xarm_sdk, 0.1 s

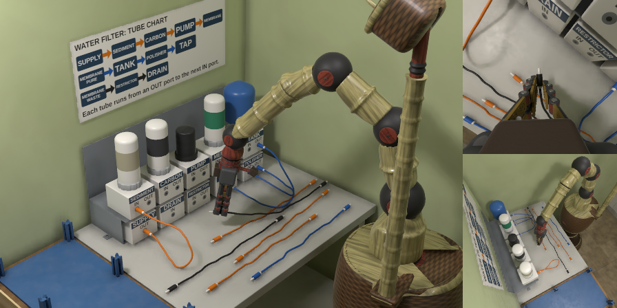R 612 95 82, 14 9 -99, 52 -85 -1, 12. Camera -545 1661 1418, 50 -70 -50, -81 -58 0
arm.set_servo_cartesian([611.9, 95.4, 81.9, -179.6, -9.7, 31.6])
arm.set_gripper_position(78)

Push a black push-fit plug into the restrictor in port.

arm.set_servo_cartesian([631.2, 89.6, 78.2, -180.1, -9.7, 14.6])
arm.set_gripper_position(0)
